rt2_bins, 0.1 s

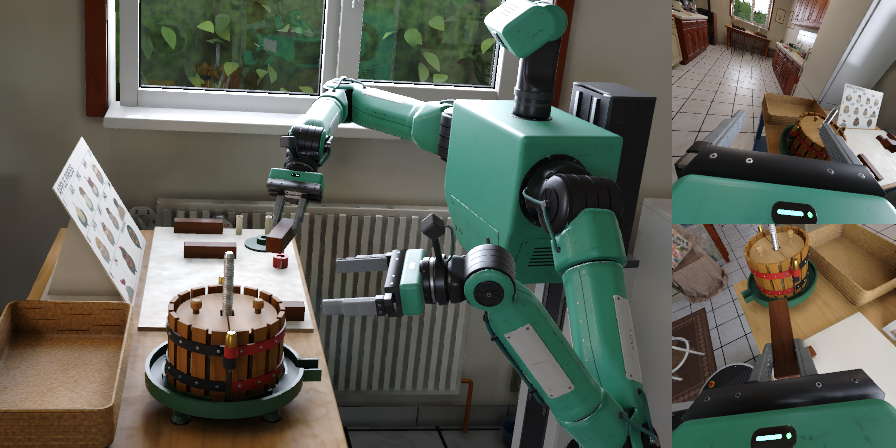R 486 -143 206, 34 67 -66, 89 -46 -1, 31. L 539 416 313, 88 -42 -20, -40 -91 13, 110. Base. Camera 889 1539 801, -27 -91 -32, -96 26 7

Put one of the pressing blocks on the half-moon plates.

0 134 142 139 128 128 116 255 128 128 128 128 128 128 0 128 128 128
